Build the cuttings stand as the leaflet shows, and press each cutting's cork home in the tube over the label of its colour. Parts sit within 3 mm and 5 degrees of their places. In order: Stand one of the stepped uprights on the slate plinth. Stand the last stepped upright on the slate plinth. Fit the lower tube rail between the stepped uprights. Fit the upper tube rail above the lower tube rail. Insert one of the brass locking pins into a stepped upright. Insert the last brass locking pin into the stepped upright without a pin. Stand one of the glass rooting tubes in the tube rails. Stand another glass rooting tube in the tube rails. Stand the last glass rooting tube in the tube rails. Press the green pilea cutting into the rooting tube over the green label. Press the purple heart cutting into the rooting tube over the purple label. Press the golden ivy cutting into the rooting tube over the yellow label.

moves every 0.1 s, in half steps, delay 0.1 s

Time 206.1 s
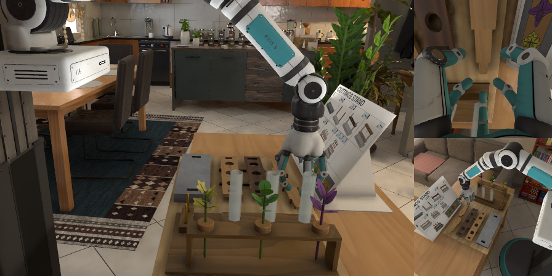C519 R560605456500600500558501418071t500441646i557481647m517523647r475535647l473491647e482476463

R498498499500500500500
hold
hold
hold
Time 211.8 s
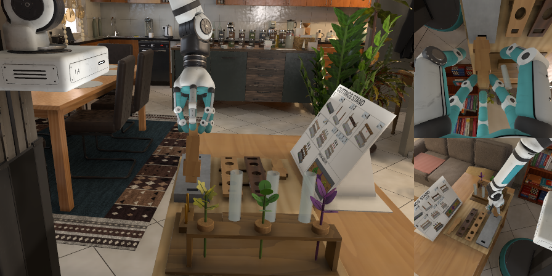C519 R491570467500593463557470424063t500441646i557481647m511513653r475535647l485493651e442422480

hold
hold
hold
hold
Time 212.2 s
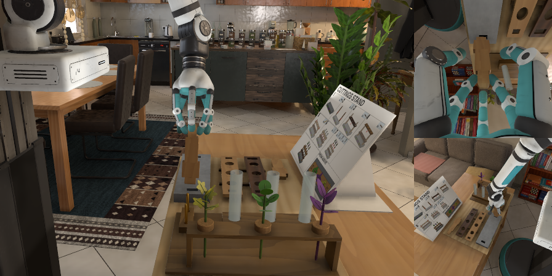C519 R490570467500593463557470424063t500441646i557481647m511513653r475535647l485493651e442422480

R499500497
hold
hold
R497498497
hold
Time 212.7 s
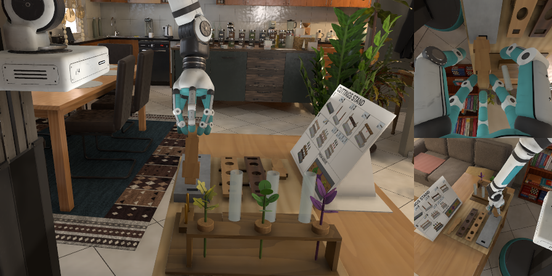C519 R491570466499593463557470424063t500441646i557481647m511513653r475535647l485493651e443423480

R497500497498500499500
R497502497497498497500
R498506495498496495500
R496508494
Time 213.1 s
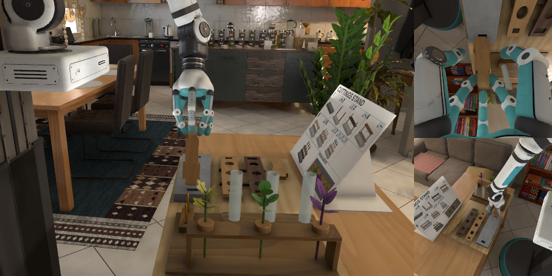C519 R491571466502592462558468425063t500441646i557481647m511513653r475535647l485493651e443423481

R495510496499498497500
hold
R498500499501500498500
hold
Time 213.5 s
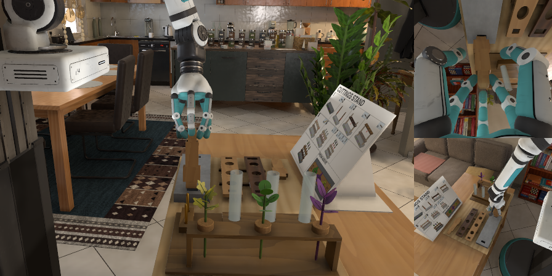C519 R490573466503592461558467426063t500441646i557481647m511513653r475535647l485493651e444424481

R497498497
R497500497
R499506497
R499512497
